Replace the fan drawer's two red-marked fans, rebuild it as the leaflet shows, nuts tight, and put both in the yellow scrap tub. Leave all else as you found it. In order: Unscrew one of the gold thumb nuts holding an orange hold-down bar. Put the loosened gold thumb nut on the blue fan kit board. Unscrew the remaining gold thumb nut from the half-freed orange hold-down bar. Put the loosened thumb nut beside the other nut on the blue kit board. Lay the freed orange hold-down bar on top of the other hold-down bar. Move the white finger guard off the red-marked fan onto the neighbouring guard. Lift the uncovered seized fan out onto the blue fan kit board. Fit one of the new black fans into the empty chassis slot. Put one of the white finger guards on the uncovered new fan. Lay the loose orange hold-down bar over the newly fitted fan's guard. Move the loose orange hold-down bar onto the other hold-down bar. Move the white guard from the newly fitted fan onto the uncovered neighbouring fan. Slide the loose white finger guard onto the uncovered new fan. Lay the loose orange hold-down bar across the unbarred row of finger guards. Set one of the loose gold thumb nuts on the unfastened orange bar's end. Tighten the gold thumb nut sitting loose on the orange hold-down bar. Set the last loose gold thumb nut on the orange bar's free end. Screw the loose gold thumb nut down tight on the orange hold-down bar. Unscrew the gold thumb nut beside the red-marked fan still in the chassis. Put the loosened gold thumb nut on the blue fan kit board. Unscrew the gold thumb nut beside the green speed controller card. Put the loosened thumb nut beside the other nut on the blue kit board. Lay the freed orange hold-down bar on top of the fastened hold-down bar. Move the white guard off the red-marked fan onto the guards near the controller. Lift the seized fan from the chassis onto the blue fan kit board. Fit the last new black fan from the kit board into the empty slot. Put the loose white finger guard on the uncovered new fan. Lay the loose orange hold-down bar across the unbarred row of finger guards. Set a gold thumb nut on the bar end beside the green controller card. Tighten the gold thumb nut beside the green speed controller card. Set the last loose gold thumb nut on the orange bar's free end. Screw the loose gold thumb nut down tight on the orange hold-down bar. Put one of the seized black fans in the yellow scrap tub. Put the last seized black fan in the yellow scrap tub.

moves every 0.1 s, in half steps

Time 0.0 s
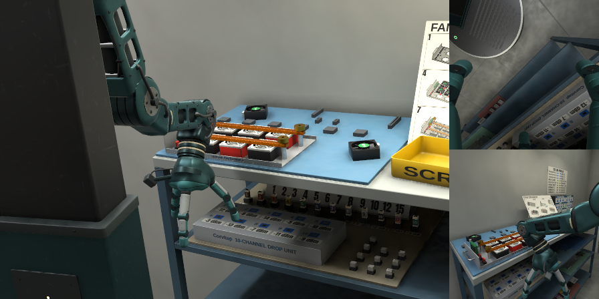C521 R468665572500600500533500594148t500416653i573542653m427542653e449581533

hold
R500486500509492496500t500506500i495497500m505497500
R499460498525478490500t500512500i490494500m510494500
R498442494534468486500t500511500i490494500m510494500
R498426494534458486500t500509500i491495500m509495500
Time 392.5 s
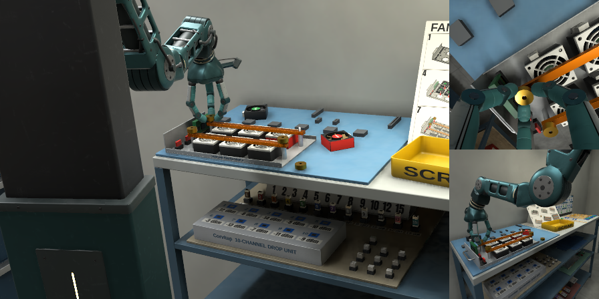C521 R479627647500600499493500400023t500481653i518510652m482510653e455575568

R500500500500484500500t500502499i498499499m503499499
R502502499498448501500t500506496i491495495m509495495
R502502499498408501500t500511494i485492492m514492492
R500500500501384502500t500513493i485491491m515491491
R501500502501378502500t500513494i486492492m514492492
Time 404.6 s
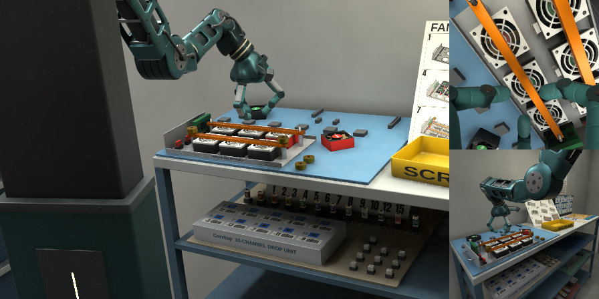C521 R507626632500600499400500505043t500472637i526515637m473515638e461571573

R502500499500500500500i498499499m503499499
Rt500497504i496498498m503498498
R500502500t500493504i498499500m502499500
R502516499t500501499
R502532499
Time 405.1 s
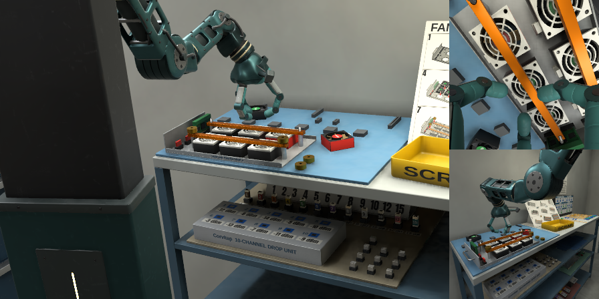C521 R507627632500600499400500505041t500468640i524514636m477514636e461571573

R503540498
R502538499503500501500
R500524500
hold
hold
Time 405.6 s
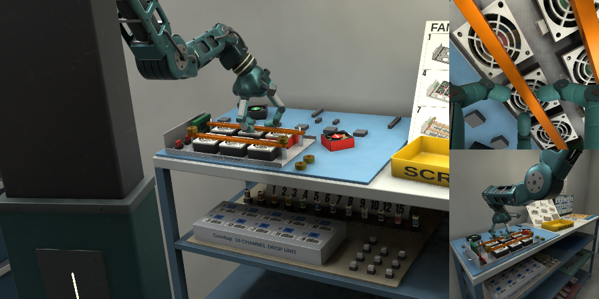C521 R507635632500600500400500505038t500472636i524514636m477513636e461571573

Rt500502500i498499500m502499500
R500502500t500508500i493496500m507496500
Rt500511500i490494500m510494500
Rt500510500i490494500m510494500
Rt500508500i501501500m504498500
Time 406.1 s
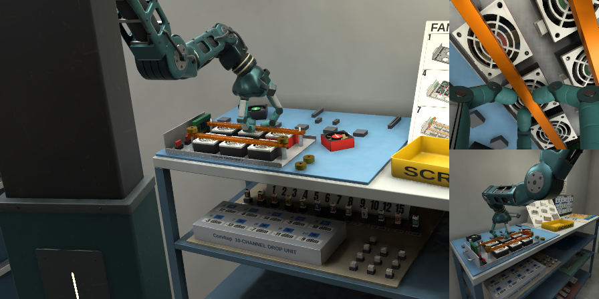C521 R507635631500600500400500505020t500483636i517510637m485509636e461571573

Rt500501500m504498500
R502504503t500500498i493496496m506497496
Rt500507492i481489486m516491487
Rt500514487i473484478m522487478
Rt500515487i473484475m523487475
